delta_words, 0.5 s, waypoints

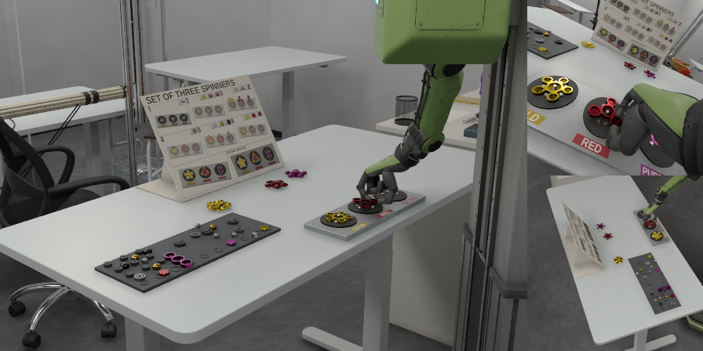R 277 646 1710, -12 98 -16, -75 1 66, 8, tips 18 30 106, 18 63 108, 6 44 63, -10 42 56. Camera 668, 0 32 95, 100 0 0

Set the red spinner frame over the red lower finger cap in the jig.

R down 1 tipaway 0 open 5t500497500i500503500m500500500r500499500
